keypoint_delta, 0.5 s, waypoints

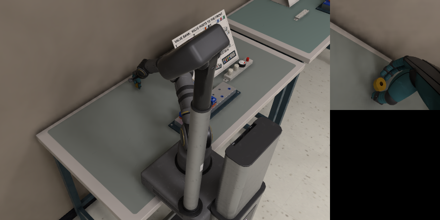R -146 1157 1325, 0 100 0, -39 0 92, 36, tips 12 15 104, 20 64 105, 6 64 105. Base. Camera 1173, 0 71 70, 100 0 0

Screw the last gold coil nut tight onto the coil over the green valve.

R500500500491500522509500478t500512500i500487500m500487500 B500500500
